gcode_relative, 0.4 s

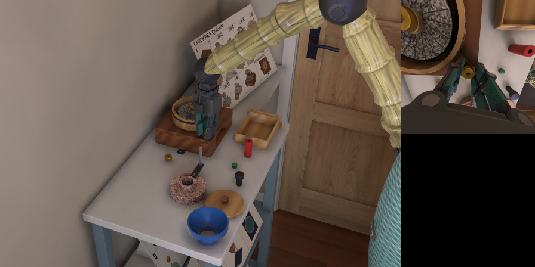R 708 -357 99, 0 -1 -100, -87 50 -1, 26. Camera 505 1055 1158, 13 -79 -60, -99 -16 0

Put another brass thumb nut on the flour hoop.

G91 G1 X-0.1 Y-0.1 Z0.1 A0.0 B0.0 C0.0 S31.2
